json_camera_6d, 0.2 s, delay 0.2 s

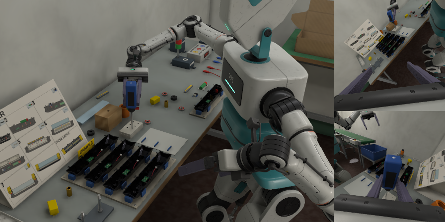R -145 -35 1695, 0 84 -54, -100 -2 -2, 42. L 99 164 1127, -55 29 79, 83 10 54, 128. Base. Camera 1009, 3 -85 -52
{"right": {"position": [-0.145, -0.035, 1.695], "rotation": [0.026, -0.543, -0.839, -1.000, -0.018, -0.019], "gripper": 0.042}, "left": {"position": [0.099, 0.164, 1.127], "rotation": [-0.079, -0.953, 0.292, 0.834, 0.097, 0.542], "gripper": 0.128}, "base": [0.000, 0.000, 0.000]}

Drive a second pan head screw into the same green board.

{"right": {"position": [-0.144, -0.038, 1.692], "rotation": [0.025, -0.535, -0.844, -1.000, -0.019, -0.017], "gripper": 0.032}, "left": {"position": [0.099, 0.164, 1.127], "rotation": [-0.079, -0.953, 0.292, 0.835, 0.097, 0.542], "gripper": 0.128}, "base": [0.000, 0.000, 0.000]}
